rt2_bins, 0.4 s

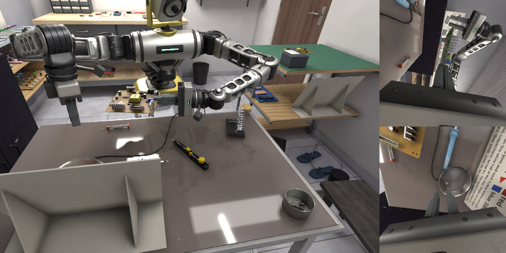R 443 -365 913, 2 -5 -100, 97 24 1, 17. L 367 -119 900, -24 -97 0, 0 0 100, 1. Base. Camera 1014 -243 1242, -77 29 -57, 34 94 3

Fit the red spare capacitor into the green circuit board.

0 153 79 70 124 129 177 201 128 128 128 128 128 128 255 128 128 128
